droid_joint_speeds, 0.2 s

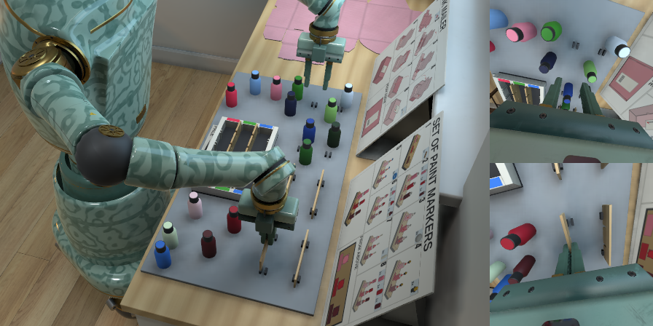R joints 122 44 -127 88 125 -77 148, 580 -304 63, 1 0 -100, 100 2 1, 3. L joints 90 33 -69 86 121 -114 -2, 590 147 123, 0 -20 -98, 100 0 0, 36. Torso joints 197. Base. Camera 718 -927 983, -19 65 -74, 96 28 -1

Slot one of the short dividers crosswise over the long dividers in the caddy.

[0.35, 0.01, 0.14, 0.44, 0.18, -0.35, -0.13, 1.00, 0.00, 0.00, 0.00, -0.01, 0.00, 0.00, 0.00, 0.67, 0.000, 0.000, 0.000, 0.00]
